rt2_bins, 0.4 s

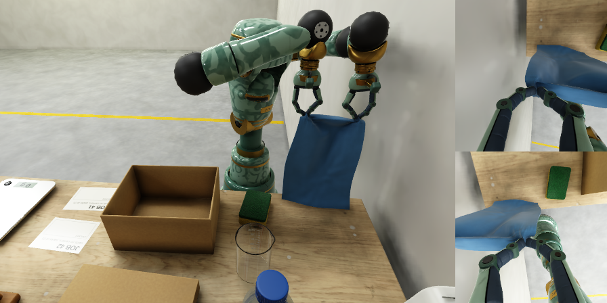R 363 -185 236, 6 -6 -100, -73 -69 0, 0, tips 0 -11 94, 0 -2 94. L 453 -98 235, 14 8 -99, -72 -68 -16, 0, tips 0 11 94, 0 2 95. Camera 681 -649 490, -66 51 -55, 62 78 -2

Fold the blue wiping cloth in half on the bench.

0 134 121 134 128 128 128 255 128 127 128 128 128 128 135 121 134 123 122 128 255 128 128 128 128 128 128
